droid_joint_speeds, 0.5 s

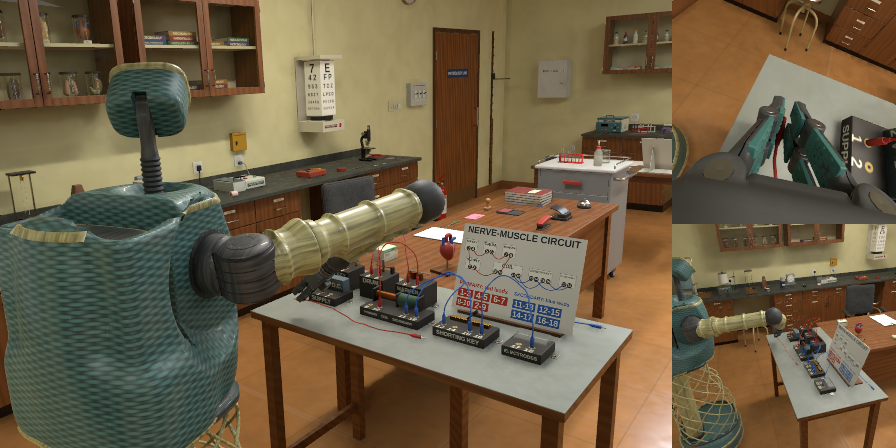R joints 101 31 54 100 -41 -17 126, 766 52 86, 13 72 -68, 99 -17 0, 11. Torso joints 678. Base. Camera -937 -927 817, 87 43 -24, 43 -90 -4

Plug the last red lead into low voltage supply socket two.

[0.26, -0.37, -0.04, -0.15, 0.02, -0.53, -0.02, 1.00, -0.001, 0.000, 0.000, 0.000]
